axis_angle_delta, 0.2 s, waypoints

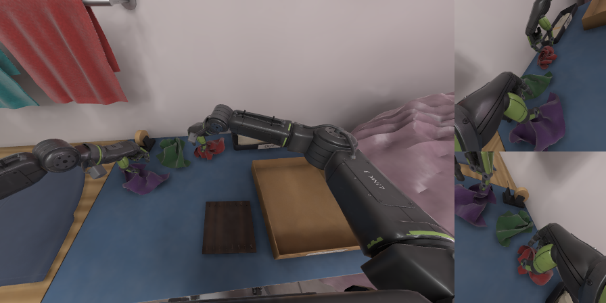R 565 97 899, 6 8 -99, 69 72 10, 20, tips 15 22 125, 15 71 125, 6 43 75, -10 40 66, -21 39 59. L 469 295 906, 15 -10 -98, -82 55 -18, 20, tips 15 -23 124, 15 -71 126, 6 -44 74, -10 -40 66, -22 -39 60. Base. Head -3 46. Camera 103 -1 1344, 69 -4 -72, -5 -100 0

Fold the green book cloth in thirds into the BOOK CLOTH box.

right position: -1.0 1.6 -0.5; rotation: -0.17 0.19 0.97 3.1; gripper: 2.0; thumb: 0.0 0.0 0.0; index: 0.0 0.0 0.0; middle: 0.0 0.0 0.0; ring: 0.0 0.0 0.1; little: 0.0 0.0 0.0
left position: 0.2 0.4 0.3; rotation: 0.37 0.43 -0.82 1.2; gripper: 2.0; thumb: 0.0 0.0 0.0; index: -0.1 0.0 0.0; middle: 0.0 0.0 0.0; ring: 0.0 0.1 0.0; little: 0.0 0.0 0.0
base: 0.0 0.0 0.0
